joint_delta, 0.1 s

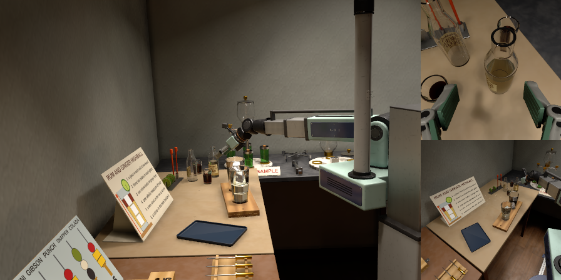R joints -28 86 90 95 20 -40 -27, 740 426 125, 54 54 -65, 71 -71 0, 78. Torso joints 685. Base. Camera -1237 1023 614, 95 -26 -20, -28 -96 -6

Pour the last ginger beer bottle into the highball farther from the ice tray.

R533493505505593472369500 B500500500
